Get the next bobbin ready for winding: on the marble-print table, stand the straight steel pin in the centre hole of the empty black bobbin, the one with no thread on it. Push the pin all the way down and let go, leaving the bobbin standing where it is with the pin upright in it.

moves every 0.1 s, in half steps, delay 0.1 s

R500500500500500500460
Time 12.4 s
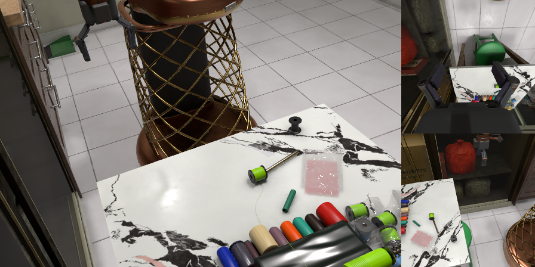C537 R436597462500600500593500538096e447495506

R509502494498496500460
R523508488496488499460
R539516477492480499460
R555522468488472498460
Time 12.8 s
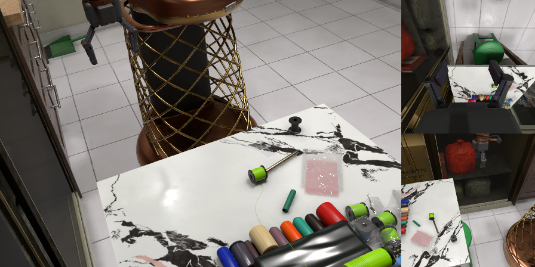C537 R439599460500600498590501544081e449496506

R566524463486466497460
R570524462484464497462
R570524462486464499500
R572524463486464501500
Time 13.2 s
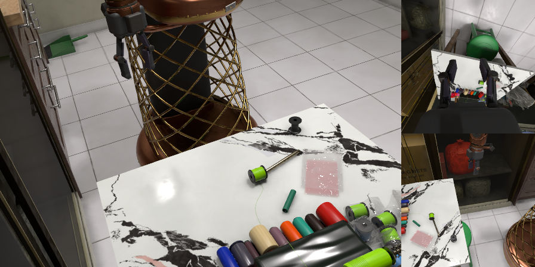C537 R453604452503599489577504564045e455499503

R574526463486464501500
R572526463486464501500
R572526463489464502500
R574526463489464504500
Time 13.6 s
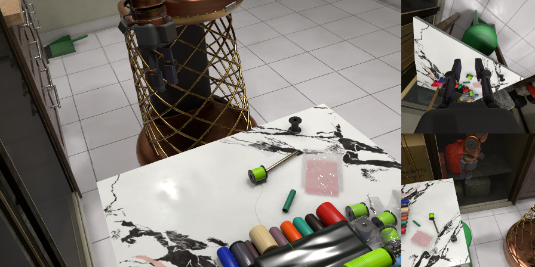C537 R469609444506598481557512581030e463504499

R574526461489464504500
R572522461491464504500
R570522462493464507500
R570524464495464507500
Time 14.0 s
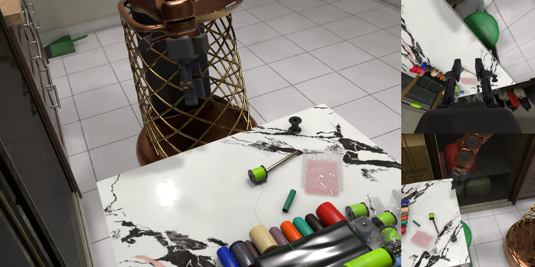C537 R485615435507597478532519593030e473510493

R567524466497464507500
R564522463497462507500
R561524467499462508500
R559524468500464508500
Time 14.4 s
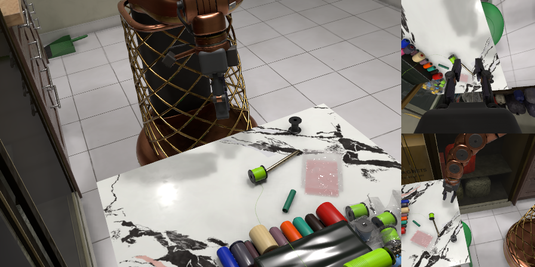C537 R499620428508597479504521598030e484518487

R554522471500464508500
R550524473502464509500
R546522474505464507500
R541524475507464507500
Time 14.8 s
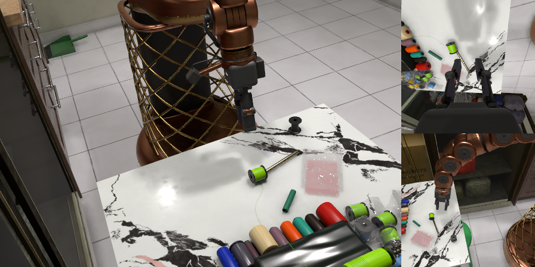C537 R510624421506598483477518596030e494527481

R535522476505464507500
R530524481507464507500
R521520484507468505500
R517520485507472503500
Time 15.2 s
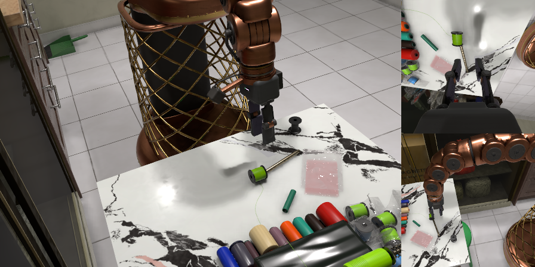C537 R518629417504599491451510587030e501539475

R511516486504482501500
R508520489
R505512493500498500500
R503508496
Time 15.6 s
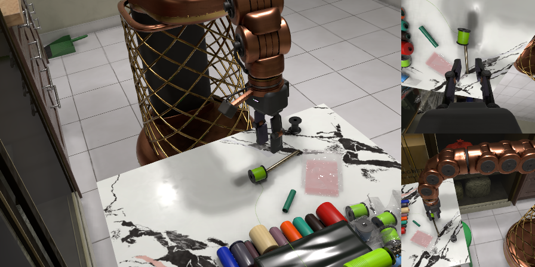C537 R520633414504600495442507581030e503549472

hold
hold
hold
R501512496
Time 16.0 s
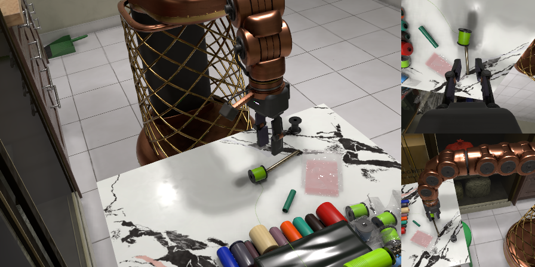C537 R520633414504600495442507581030e503551471

R500526492
R500536492
R501538494
R501542494
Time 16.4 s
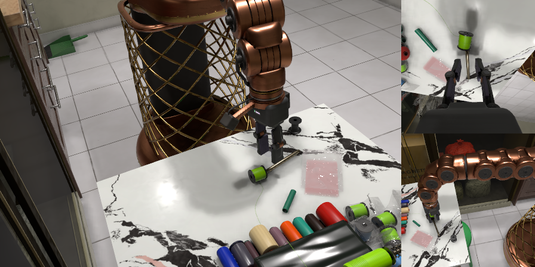C537 R520639412504600495442506581030e503556470

R501538494
R501528496
R500518500
hold
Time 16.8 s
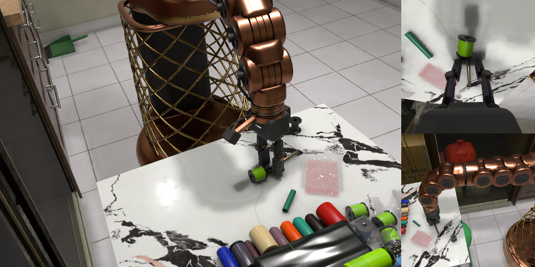C537 R520646411504600495442507581030e504565469

hold
R500504500500500500470
hold
hold
